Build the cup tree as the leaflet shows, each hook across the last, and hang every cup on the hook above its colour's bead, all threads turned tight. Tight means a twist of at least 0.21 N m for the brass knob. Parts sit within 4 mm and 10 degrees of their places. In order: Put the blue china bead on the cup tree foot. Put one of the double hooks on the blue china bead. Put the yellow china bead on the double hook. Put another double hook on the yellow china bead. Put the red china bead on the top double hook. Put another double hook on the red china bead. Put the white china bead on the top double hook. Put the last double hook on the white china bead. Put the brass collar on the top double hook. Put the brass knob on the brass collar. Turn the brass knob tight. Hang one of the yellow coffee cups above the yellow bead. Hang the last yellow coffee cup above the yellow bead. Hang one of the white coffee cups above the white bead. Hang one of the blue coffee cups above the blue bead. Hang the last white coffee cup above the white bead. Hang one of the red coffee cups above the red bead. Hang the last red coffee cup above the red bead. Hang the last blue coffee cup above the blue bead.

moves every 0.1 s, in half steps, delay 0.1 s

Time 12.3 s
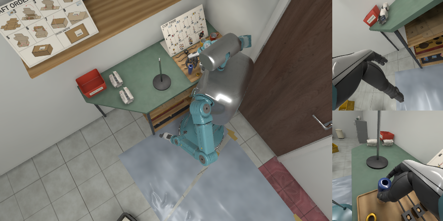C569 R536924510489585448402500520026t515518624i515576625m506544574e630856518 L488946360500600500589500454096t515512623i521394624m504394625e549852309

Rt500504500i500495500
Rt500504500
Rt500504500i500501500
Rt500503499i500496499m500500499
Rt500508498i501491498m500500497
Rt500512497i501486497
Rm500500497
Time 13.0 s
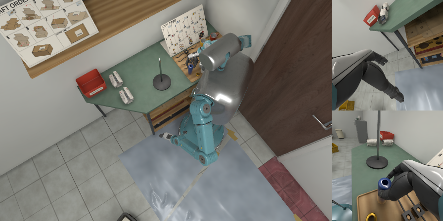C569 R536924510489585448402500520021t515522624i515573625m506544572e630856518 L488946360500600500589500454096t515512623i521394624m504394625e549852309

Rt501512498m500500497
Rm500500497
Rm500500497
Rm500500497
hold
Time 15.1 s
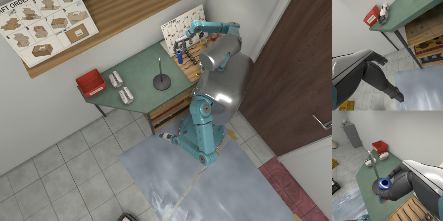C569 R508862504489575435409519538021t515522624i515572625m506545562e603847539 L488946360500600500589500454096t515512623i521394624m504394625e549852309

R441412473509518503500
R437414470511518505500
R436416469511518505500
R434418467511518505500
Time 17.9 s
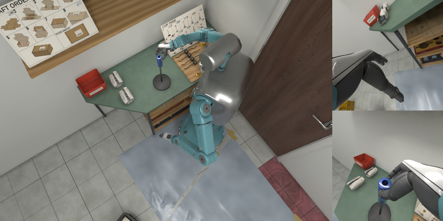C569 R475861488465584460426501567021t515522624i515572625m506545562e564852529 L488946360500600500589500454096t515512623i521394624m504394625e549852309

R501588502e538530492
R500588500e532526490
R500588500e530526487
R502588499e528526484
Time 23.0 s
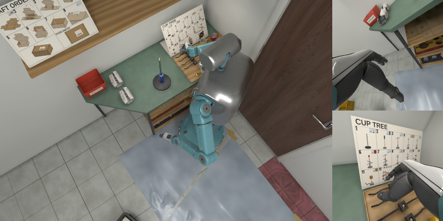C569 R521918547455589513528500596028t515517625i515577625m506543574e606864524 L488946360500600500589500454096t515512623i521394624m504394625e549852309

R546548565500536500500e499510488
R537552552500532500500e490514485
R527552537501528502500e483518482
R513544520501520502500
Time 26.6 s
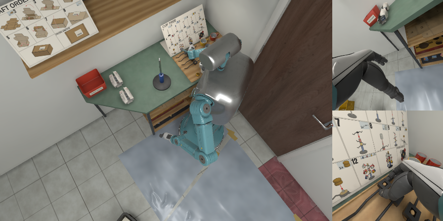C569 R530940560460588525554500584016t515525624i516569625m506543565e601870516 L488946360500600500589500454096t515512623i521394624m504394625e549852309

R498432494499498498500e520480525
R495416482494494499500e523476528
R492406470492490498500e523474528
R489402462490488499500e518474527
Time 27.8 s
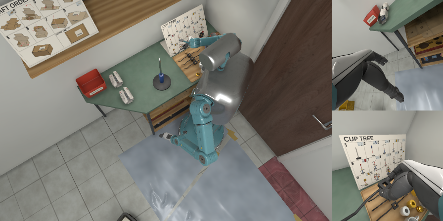C569 R523888534458591503536514592017t515525624i515569625m506544563e600860529 L488946360500600500589500454096t515512623i521394624m504394625e549852309

R483440442497486502500e440388591
R486446447496488501500e435388572
R480448441496486501500e429402552
R473448439497484502500e419408533
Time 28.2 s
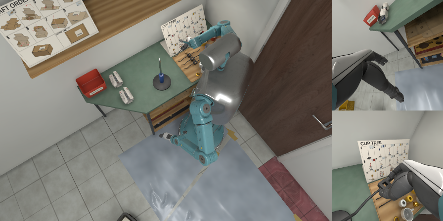C569 R520875521457590496525516595017t515525624i515569625m506544563e587838544 L488946360500600500589500454096t515512623i521394624m504394625e549852309

R461446435499480503500e407416516
R450444430501478504500e396418500
R437446431503480505500e395432487
R429448437505480504500e400442473
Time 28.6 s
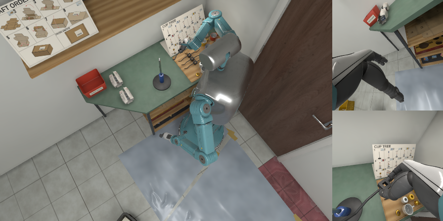C569 R511864507455589491511516598017t515525624i515569625m506544563e566822545 L488946360500600500589500454096t515512623i521394624m504394625e549852309

R422452444507480503500e410454467
R415456449508480502500e418468461
R409462455509480503500e427472460
R409468458509480503500
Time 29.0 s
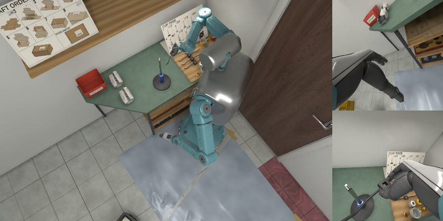C569 R494854495455589489497510599017t515525624i515569625m506544563e548814537 L488946360500600500589500454096t515512623i521394624m504394625e549852309

R416478465509482503500
R426488473511482505500
R447502482508484504500
R470514491507488503500t503513497m500501499
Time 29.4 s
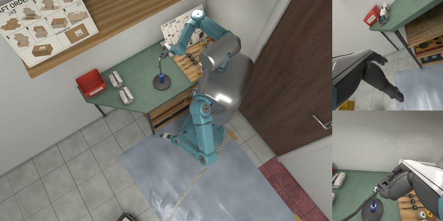C569 R478851488455589490484503599017t515525624i515569625m506544563e539812530 L488946360500600500589500454096t515512623i521394624m504394625e549852308

R489514498504494502500
R497506499
hold
R500500500
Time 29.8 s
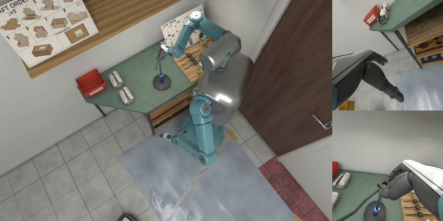C569 R475853488454588490480500598017t516525624i515569625m506545562e539812529 L488946360500600500589500454096t515512623i521394624m504394625e549852308

hold
R500502500501498502500
R502504499503496501500
R502508499504496499500t500513497
R502512499504498499500
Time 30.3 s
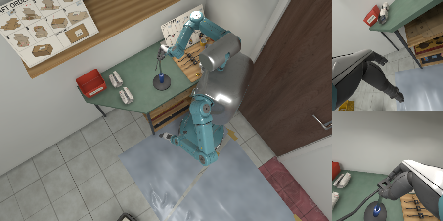C569 R475853488454588491478499598017t516525624i515569625m506545562e539813529 L488946360500600500589500454096t515512623i521394624m504394625e549852308

R500512500
R500512500503500501500
R500510500
R502510499e500498500
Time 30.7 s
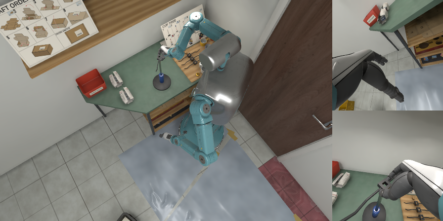C569 R475856488454588492478497597017t515525624i515569625m506545562e539814529 L488946360500600500589500454096t515512623i521394624m504394625e549852308

R500510500
R500512500
R500512500
R500512500
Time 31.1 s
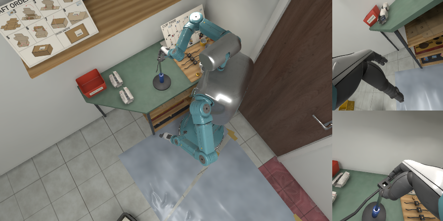C569 R475859488454588492478497597017t515525624i515569625m506545562e539815529 L488946360500600500589500454096t515512623i521394624m504394625e549852308

R502512499
R502512499
R500510500
R500510500
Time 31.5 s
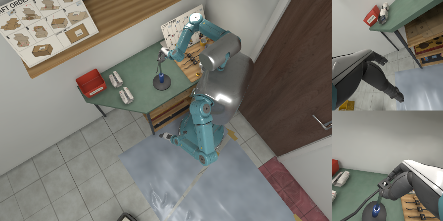C569 R475861487454588492478497597017t515525624i515569625m506545562e539816529 L488946360500600500589500454096t515512623i521394624m504394625e549852308

R500512500
R500512500
R500512500
R500510500
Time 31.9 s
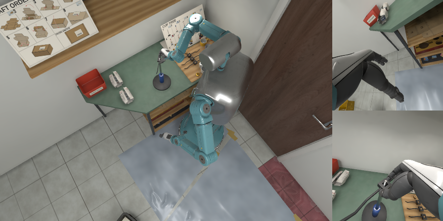C569 R475864487454588492478497597017t515525624i515569625m506545562e539818528 L488946360500600500589500454096t515512623i521394624m504394625e549852308

hold
hold
R500502500
R500516500
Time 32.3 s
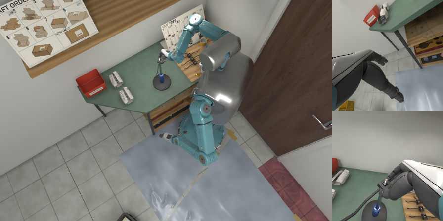C569 R475865487454588492478497597017t515525624i515569625m506545562e539818528 L488946360500600500589500454096t515512623i521394624m504394625e549852308

R500536500
R500560500e502526496
R500580500e503534493
R500590500e503540491
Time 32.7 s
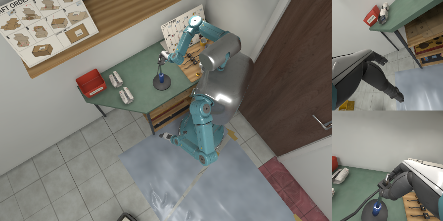C569 R475874487454588492478497597017t515525624i515569625m506545562e539824527 L488946360500600500589500454096t515512623i521394624m504394625e549852308

R502594499
R502594499
R503594501
R501590502
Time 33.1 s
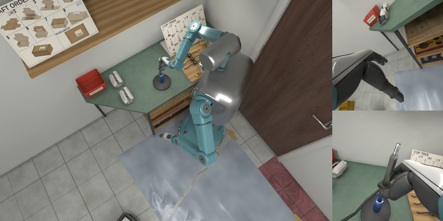C569 R475894487454588492478497597017t515525624i515569625m506545562e540835524 L488946360500600500589500454096t515512623i521394624m504394625e549852309

R500582500e523564480
R502566499e527562482
R503550501e520544487
R500534500
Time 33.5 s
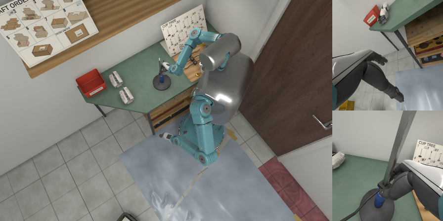C569 R475910487454589492478497597017t515525624i515569625m506545562e544846520 L488946360500600500589500454096t515512623i521394624m504394625e549852309

R500522500
R500510500
hold
hold
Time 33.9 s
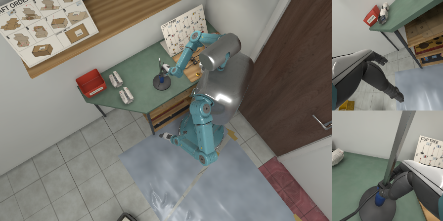C569 R475914487454588492478497597017t515525624i515569625m506545562e545848519 L488946360500600500589500454096t515512623i521394624m504394625e549852309

Rt501507499i501493499
Rt499500500i500499500
Rt500499500i500501500
R500502500t500498500i500501500
Ri500501500
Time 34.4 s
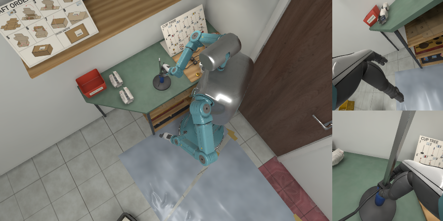C569 R475914487454588492478497597019t515524624i515571626m506545562e545848519 L488946360500600500589500454096t515512623i521394624m504394625e549852309

hold
R503494501t500495500i500505500m500500501
R508482502t500493500i500506500m500499505
R515470504t500495500m500499506
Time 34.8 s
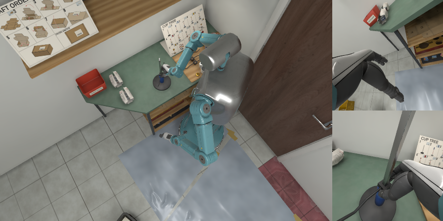C569 R476913487454588492478497597024t515521624i515574626m506545563e545847520 L488946360500600500589500454096t515512623i521394624m504394625e549852309

R521462505i500502500m500500506
R521462503m500500506e506480520
R516470502i500499500m500499505
R510480501m500499504
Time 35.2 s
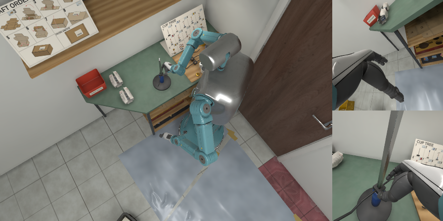C569 R480906488454588492478497597029t515517624i515577626m506544571e547844524 L488946360500600500589500454096t515512623i521394624m504394625e549852309

hold
hold
hold
Re510514501
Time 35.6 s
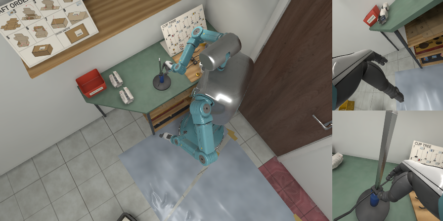C569 R481904488454588492478497597028t515517624i515576626m506543574e547843524 L488946360500600500589500454096t515512623i521394624m504394625e549852309

Re528540495
Re543560488
R500500500e549564479
Re550564474
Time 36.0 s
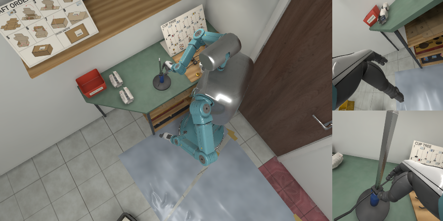C569 R480904488454589492478497597028t515517624i515576626m506543574e554854522 L488946360500600500589500454096t515512623i521394624m504394625e549852309

Re548562468
Re546560462
Re545556455
Re545554448
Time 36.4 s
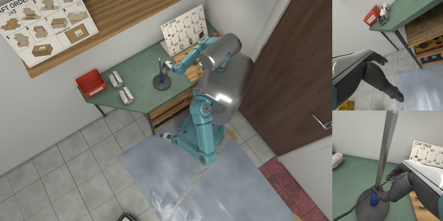C569 R480904488454589492478497597028t515517624i515576626m506543574e564866514 L488946360500600500589500454096t515512623i521394624m504394625e549852309

Re543550442
Re540546437
Re534538439
R500500500
